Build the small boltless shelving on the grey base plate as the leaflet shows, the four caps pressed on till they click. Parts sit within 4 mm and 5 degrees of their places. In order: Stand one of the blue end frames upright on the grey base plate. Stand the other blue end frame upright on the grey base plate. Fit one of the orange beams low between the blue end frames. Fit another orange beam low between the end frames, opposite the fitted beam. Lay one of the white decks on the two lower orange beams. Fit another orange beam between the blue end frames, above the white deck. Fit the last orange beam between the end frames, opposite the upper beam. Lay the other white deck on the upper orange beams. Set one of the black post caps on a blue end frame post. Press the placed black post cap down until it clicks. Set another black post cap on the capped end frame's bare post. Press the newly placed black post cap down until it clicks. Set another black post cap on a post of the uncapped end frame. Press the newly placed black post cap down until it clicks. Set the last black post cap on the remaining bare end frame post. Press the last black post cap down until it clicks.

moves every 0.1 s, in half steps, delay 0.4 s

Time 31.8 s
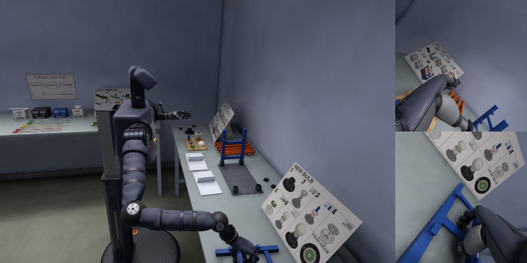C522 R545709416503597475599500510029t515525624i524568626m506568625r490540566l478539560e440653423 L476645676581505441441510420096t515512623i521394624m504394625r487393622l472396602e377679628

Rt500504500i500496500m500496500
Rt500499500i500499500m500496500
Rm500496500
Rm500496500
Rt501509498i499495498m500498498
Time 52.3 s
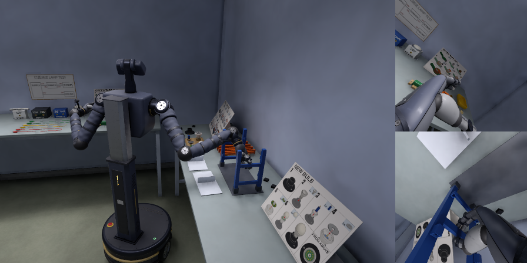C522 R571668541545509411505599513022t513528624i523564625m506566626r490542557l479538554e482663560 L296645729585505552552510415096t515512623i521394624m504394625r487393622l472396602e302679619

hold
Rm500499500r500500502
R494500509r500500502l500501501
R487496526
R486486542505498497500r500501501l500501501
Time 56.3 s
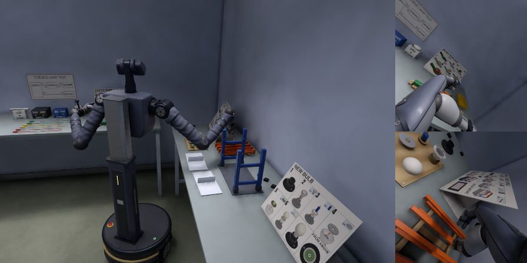C522 R567684679531595498481508598032t515523624i523570625m506570626r490540566l478539559e508666606 L296645729585505552552510415096t515512623i521394624m504394625r487393622l472396602e302679619

R503512510503500505500
hold
hold
hold
hold
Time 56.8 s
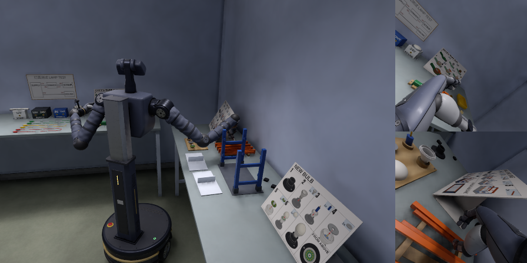C522 R569691686520598503481501598032t515523624i523570625m506570626r490540566l478539559e509666614 L296645729585505552552510415096t515512623i521394624m504394625r487393622l472396602e302679619

hold
hold
hold
R502500499
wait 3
R503516500
R505532504502500499500
R505540504
R504538502
R503534500
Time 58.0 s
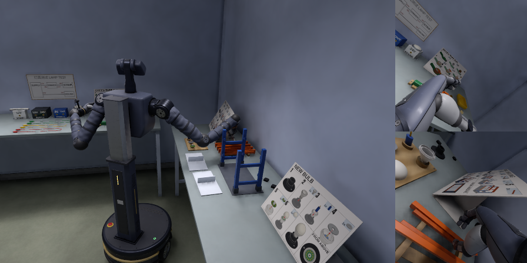C522 R569691686520598504481500598032t515523624i523570625m506570626r490540566l478539559e509666614 L296645729585505552552510415096t515512623i521394624m504394625r487393622l472396602e302679619

R503528500500502500500
R500522500
R500516500
hold
hold
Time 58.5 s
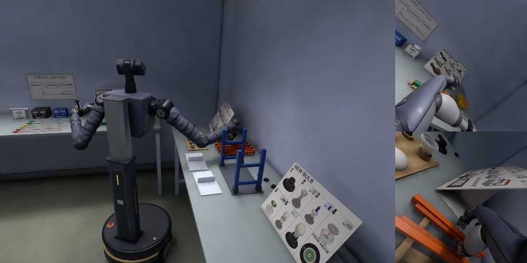C522 R570702686520598504482500598032t515523624i523570625m506570626r490540566l478539559e507668615 L296645729585505552552510415096t515512623i521394624m504394625r487393622l472396602e302679619

hold
hold
hold
Rt500504500i500495500m500494500
hold
Rt500504500i500495500m500494499
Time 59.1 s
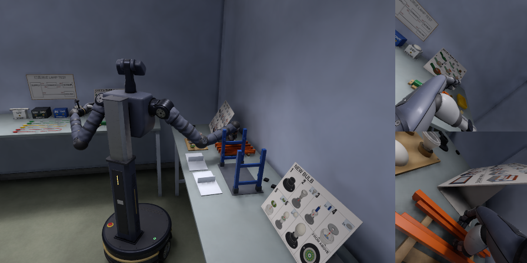C522 R570704686521598504482500598032t515523624i523570625m506570626r490540566l478539559e506669615 L296645729585505552552510415096t515512623i521394624m504394625r487393622l472396602e302679619

Rt500504500i500495500m500494499
Ri500495500m500494500
Rt500504500i500495500m500498500
Rt500499500i500494500m500501500
Rt500503499i500498499m500498499
Rt501508498i500497498m500495498r500500499l501500499
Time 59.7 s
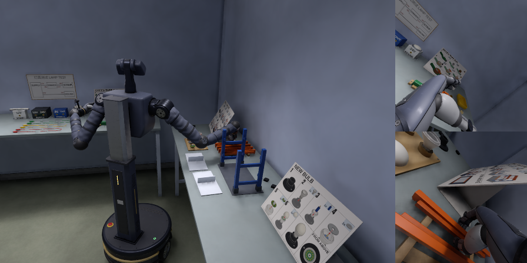C522 R570704686521598504482500598019t515528624i523563626m506562625r490540566l478539559e506669615 L296645729585505552552510415096t515512623i521394624m504394625r487393622l472396602e302679619

Rt501514497i499496498m500493498r500500497l501500497
R500490500t501515496i499495498
R500470500502500499500i499494498m500493497r500500497
R498446497500504497500i499493498r500500497l500500498
R490430485499510496500t501512497m499492497l500500498
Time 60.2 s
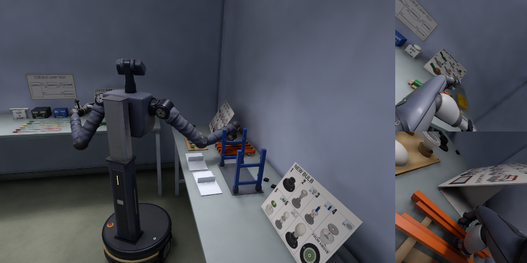C522 R570704686520598504482500598017t515529624i524561625m506561625r490540564l479539558e506669615 L296645729585505552552510415096t515512623i521394624m504394625r487393622l472396602e302679619

R482420471499516491500r500500497l500501498
R474416460497524485500e488508459
R471416452497530485500t501513496r500501497l500501498e485510462
R472416446498532487500e489506464
R479416443499532488500e494500470
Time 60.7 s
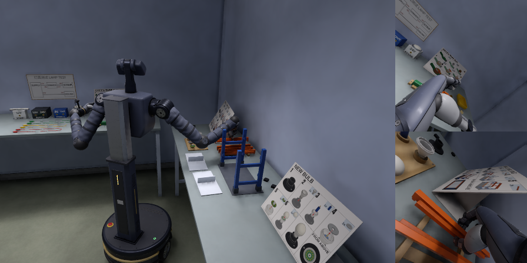C522 R569689683525597502489501599017t515529624i524561625m506560625r490540560l479540555e507668610 L296645729585505552552510415096t515512623i521394624m504394625r487393622l472396602e302679619

R488416442502530489500m500493497r499501498l500501498
R499416440506528491500
R505416438508528494500
R511416436511526495500r500502499
R515418435512526496500
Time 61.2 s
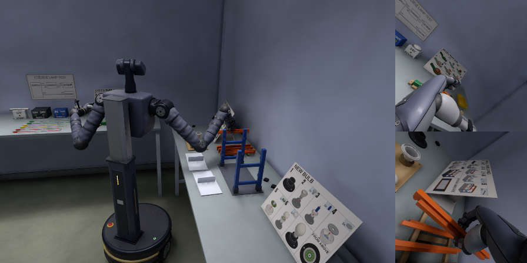C522 R563664666537592492521500598016t516529624i524561625m506560625r490541557l478541552e504669601 L296645729585505552552510415096t515512623i521394624m504394625r487393622l472396602e302679619

R520424432513528498500
R528430429512530496500
R537440424510532497500
R542452421510532497500
R546464420508534497500
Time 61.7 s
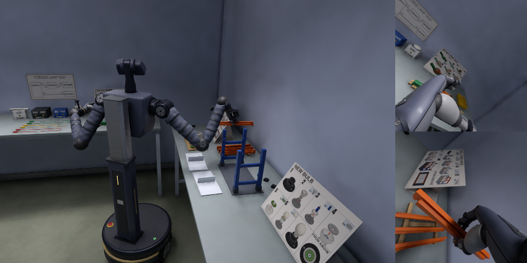C522 R566644650539592493543488590016t516529624i524560625m507560625r490543556l478542551e507665598 L296645729585505552552510415096t515512623i521394624m504394625r487393622l472396602e302679619

R549474421508536497500
R552482421505536497500
R555490422503536498500
R558498422503536498500
R558508422504536499500
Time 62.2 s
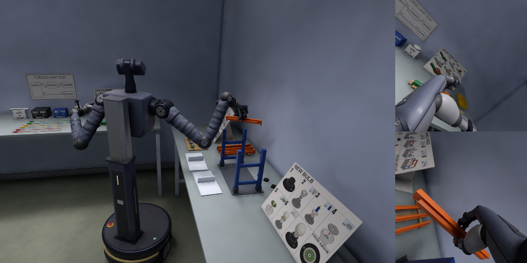C522 R578632628539592490568479570016t516529624i524560625m507560625r490543556l478542551e511660596 L296645729585505552552510415096t515512623i521394624m504394625r487393622l472396602e302679619

R553518423504534502500
R550528425502532503500
R542540431502528506500
R533554440501524509500
R523568447501520512500
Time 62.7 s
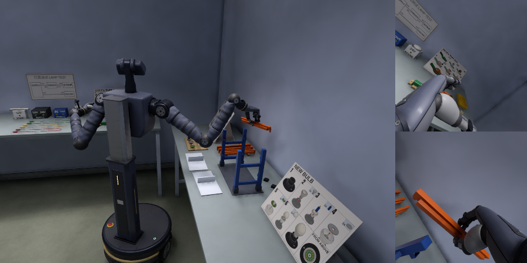C522 R595633604532593481589477540016t516529624i524560625m507560625r490543556l478542551e512657594 L296645729585505552552510415096t515512623i521394624m504394625r487393622l472396602e302679619

R515580455500514514500
R505588462503510518500
R497594465503508518500
R490590468502508516500
R481582474502506513500
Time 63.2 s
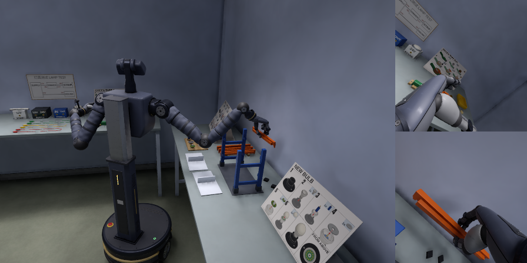C522 R601652588518596479597487522016t516529624i524560625m507560625r490543556l478542551e511658593 L296645729585505552552510415096t515512623i521394624m504394625r487393622l472396602e302679619

R473564480501504509500
R468544486499502506500
R470526492
R478514496
R486506498
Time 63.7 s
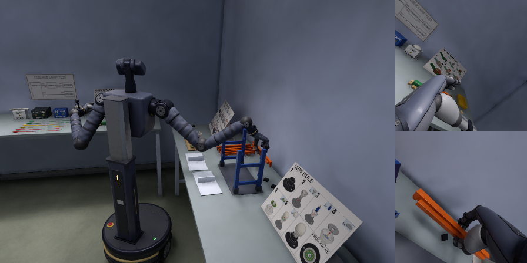C522 R596673581504598480599499516016t516529624i524560625m507560625r490543556l478542551e505666593 L296645729585505552552510415096t515512623i521394624m504394625r487393622l472396602e302679619

R494502499
R498500501
hold
hold
hold
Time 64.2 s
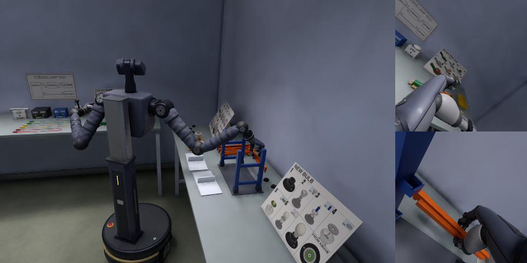C522 R592677580504598480599500516016t516529624i524560625m507560625r490543556l478542551e500670593 L296645729585505552552510415096t515512623i521394624m504394625r487393622l472396602e302679619

hold
R485498496499498498500
R471498494499496498500
R464500494
R467500494t500513496i499495498
R475500496
R483500497
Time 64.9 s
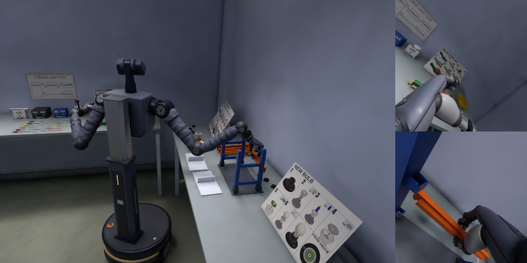C522 R588677579505598479598499518016t516529624i524560625m507560625r490543556l478542551e498672593 L296645729585505552552510415096t515512623i521394624m504394625r487393622l472396602e302679619

R492500499500500500500
hold
hold
hold
hold
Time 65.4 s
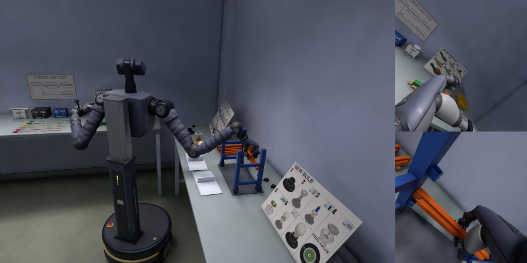C522 R583677578505598479598499518016t516529624i524561625m507560625r490543556l478542551e494675592 L296645729585505552552510415096t515512623i521394624m504394625r487393622l472396602e302679619

R500502500499498498500
R500506500496498498500
R500510500
R500508500
R498506501
hold
Rt499513497m499492496
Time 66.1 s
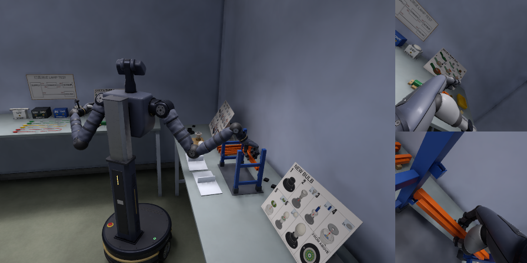C522 R583678578506597477598498519016t516529624i524561625m507560625r490543556l478542551e493676592 L296645729585505552552510415096t515512623i521394624m504394625r487393622l472396602e302679619

hold
hold
R500506500
R498514501
R498516501497500500500
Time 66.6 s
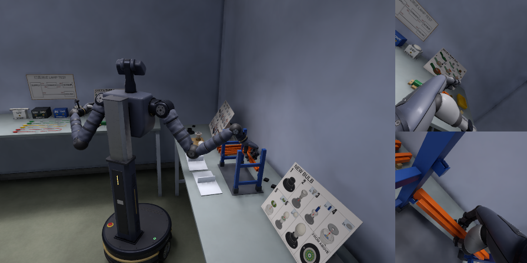C522 R583679578506597477598498519017t515529624i524561625m506560625r490543556l478542551e493676592 L296645729585505552552510415096t515512623i521394624m504394625r487393622l472396602e302679619

R500510500
R500504500
hold
hold
hold
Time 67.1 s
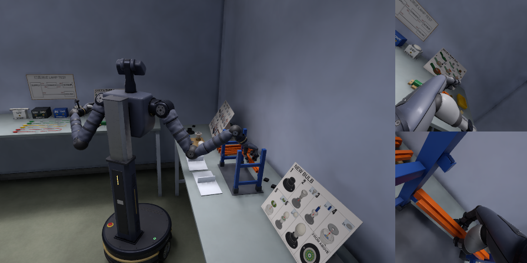C522 R583683578506597476598498519016t515529624i524561625m506560625r490543556l478542551e491678593 L296645729585505552552510415096t515512623i521394624m504394625r487393622l472396602e302679619

hold
Rt500507498i500498499m500496498
Rt501500500i500500501m500499500
Rt500498500i500502500m500501500
Rt500497500i500503500m500503500
Rt500497500i500504500m500504500
Rt500495500i500507500m500509500r500499502l500499501
Rt500497500i500506500r500497503l500500503
Rr500498506l500499503
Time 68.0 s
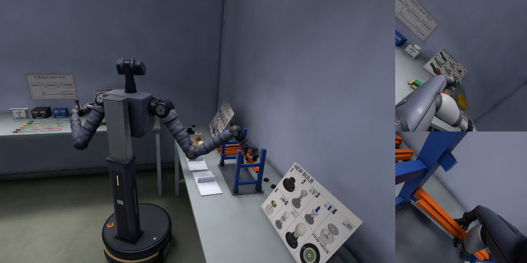C522 R583682578506597476598498519021t515526625i524562625m506562625r490543556l478542551e491678593 L296645729585505552552510415096t515512623i521394624m504394625r487393622l472396602e302679619

Ri500502500r500499504l501498506
Rr500500503
Rt500501500r500500502
Rr500500502l500500502
R500490500r500500502l500500502
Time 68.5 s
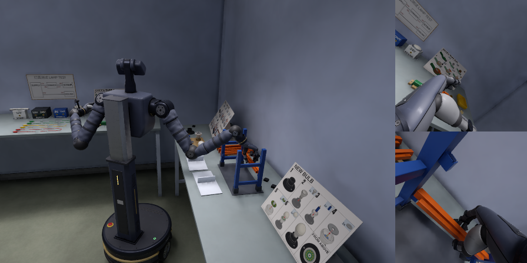C522 R583683578506597476598498519033t515523624i524570625m506570625r490540561l478540556e491678593 L296645729585505552552510415096t515512623i521394624m504394625r487393622l472396602e302679619

R500474503r500500502
R499458506500498500500r500500502
R501448509500496500500r500500502
R504444519500490500500
R507440537500482500500
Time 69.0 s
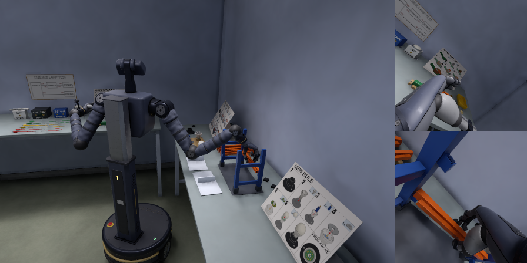C522 R583679579506597476598498519032t515523624i524570625m506570625r490540564l478539560e492677592 L296645729585505552552510415096t515512623i521394624m504394625r487393622l472396602e302679619

R512440551500476500500
R513438560500470500500
R513442560498470501500
R513448552500472500500
R511456543500476500500
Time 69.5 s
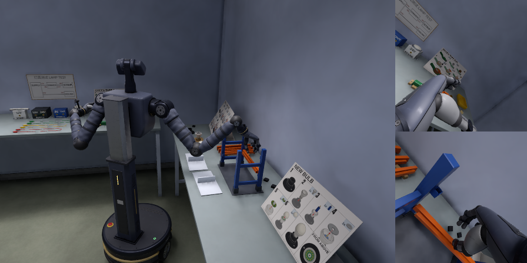C522 R585665586509597477595498531032t515523624i524570625m506570625r490540566l479539560e500670592 L296645729585505552552510415096t515512623i521394624m504394625r487393622l472396602e302679619

R508466536500482500500
R506476525500486500500
R502484516
R501490509500496500500
hold
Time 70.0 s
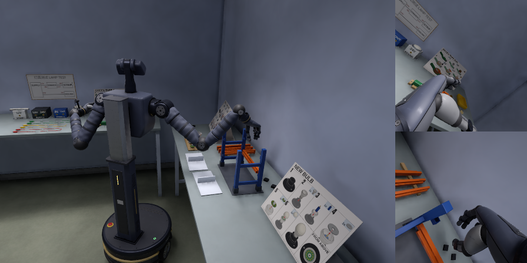C522 R588651600514597479585499553032t515523624i524570625m506570625r490540566l479539560e508661593 L296645729585505552552510415096t515512623i521394624m504394625r487393622l472396602e302679619

hold
hold
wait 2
R500496500 L500496500
R500484500e498484494 L500484500e500486500
R500468500e498468494 L500470500e500468500
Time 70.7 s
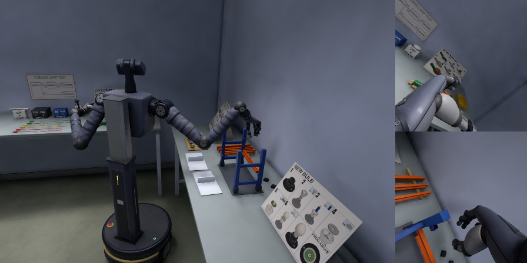C522 R588649603515597479582499557032t515523624i524570625m506570625r490540566l479539560e510659593 L296645729585505552552510415096t515512623i521394624m504394625r487393622l472396602e302679619

R499456498e500458497 L500458500e497458500
R499448498e504452499 L500448500e493456500
R500452500e503454500 L500452500e496458501
R500458500e501458502 L500458500e500460500
R500464500e498462501 L500464500e503460500
R500460500e500460500 L500460500e500460500
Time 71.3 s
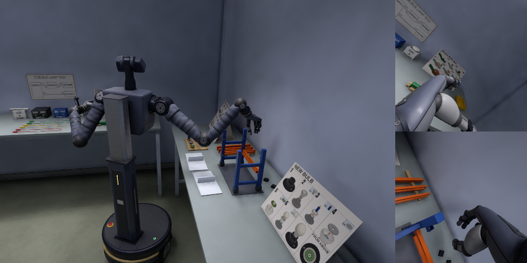C522 R588641602515597479582499557032t515523624i524570625m506570625r490540566l479539560e510650592 L296637729585505552552510415096t515512623i521394624m504394625r487393622l472396602e301670619

R500460500e500460500 L499462498e500460500
R500462500e500462500 L497464500e502462499
R500472500e496468501 L498472501e507464500
R500486500e493482500 L501484502e507478500
hold
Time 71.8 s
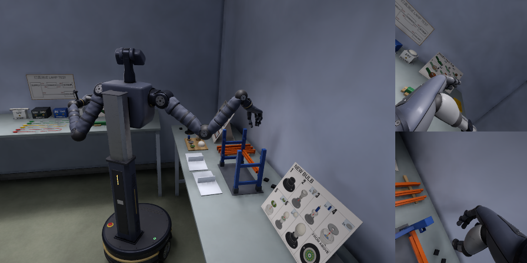C522 R588629602515597479582499557032t515523624i524570625m506570625r490540566l479539560e511639592 L296625729585505552552510415096t515512623i521394624m504394625r487393622l472396602e301659619

L500500500
hold
hold
R490502517501494502500
R478506535501486502500
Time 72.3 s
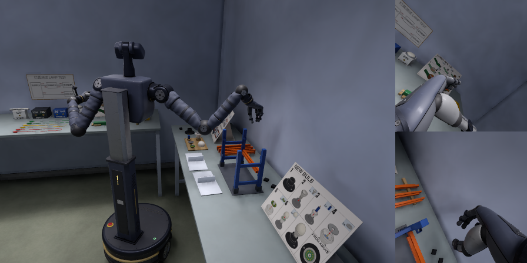C522 R588624602515597479582499557032t515523624i524570625m506570625r490540566l479539560e510634592 L296620729585505552552510415096t515512623i521394624m504394625r487393622l472396602e302654619

R469514554500480500500
R461522569499474498500
R455528579498470497500
R454534580499470496500
R455540579501470494500
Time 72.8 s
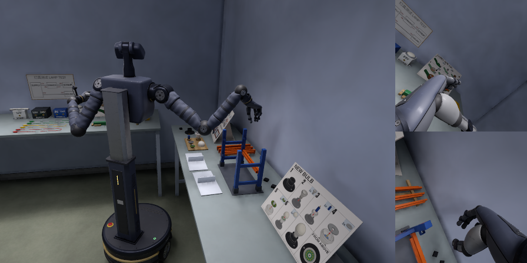C522 R585625608516597481578499563032t515524624i524570625m506570625r490540566l479539560e508637593 L296620729585505552552510415096t515512623i521394624m504394625r487393622l472396602e302654619

R456544580500470493500
R458546579498472494500
R460550575499472496500
R465556572499472496500
R469564571498472494500
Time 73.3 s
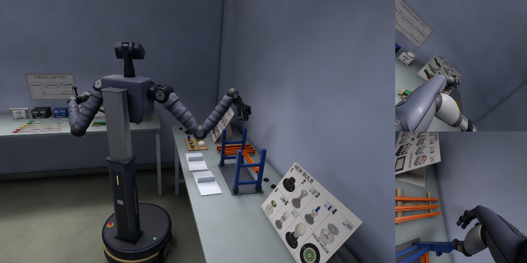C522 R574635629525596485558497582032t515524624i524570625m506570625r490540566l479539560e500648597 L296620729585505552552510415096t515512623i521394624m504394625r487393622l472396602e302654619

R479570567499470491500
R490576561499468491500
R498582556499468491500
R504584551499470488500
R511586546499470488500
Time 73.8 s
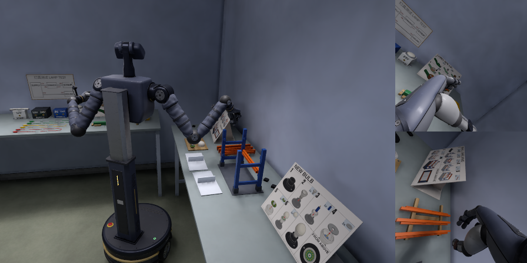C522 R564650650534593491533497594032t515524624i524570625m506570625r490540566l479539560e490656599 L296620729585505552552510415096t515512623i521394624m504394625r487393622l472396602e302654619

R514586544497470490500e491506511
R515582541497472490500e496504515
R514574537499474491500e502502513
R513560528499478491500
R510544520500484493500
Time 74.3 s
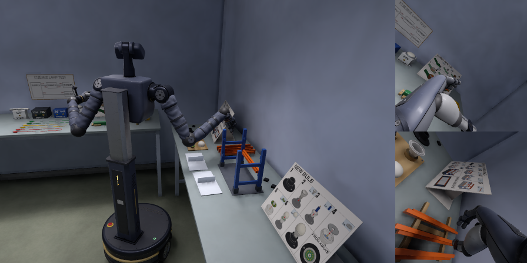C522 R565673665545590501504497600032t515524624i524570625m506570625r490540566l479539560e485659601 L296620729585505552552510415096t515512623i521394624m504394625r487393622l472396602e302654619

R505530514499490496500
R503518508500494497500
R501506504
hold
R500500500
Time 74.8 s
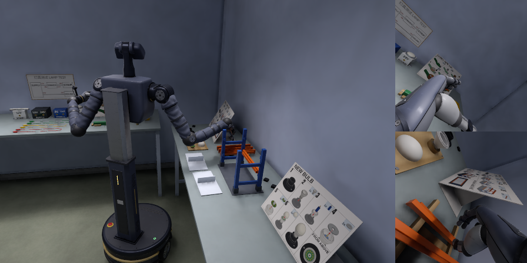C522 R569691674550586509483500599032t515524624i524570625m506570625r490540566l479539560e487659604 L296620729585505552552510415096t515512623i521394624m504394625r487393622l472396602e302654619

hold
hold
hold
R506514501
R508530501
R511536502
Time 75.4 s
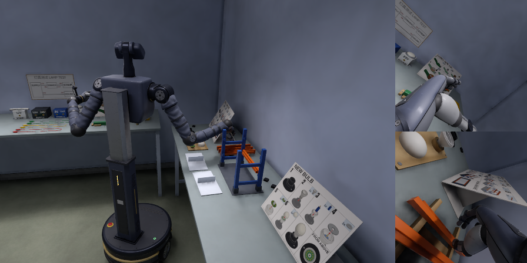C522 R569692675551586510482499598032t515524624i524570625m506570625r490540566l479539560e487659604 L296620729585505552552510415096t515512623i521394624m504394625r487393622l472396602e302654619

R511538502498498501500
R507534500
R504528499
R503520500
R501514502
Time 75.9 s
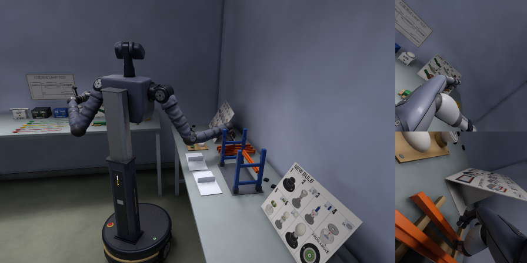C522 R571700675550586510481500598032t515524624i524570625m506570625r490540566l479539560e488659606 L296620729585505552552510415096t515512623i521394624m504394625r487393622l472396602e302654619

hold
R500502500
hold
hold
hold
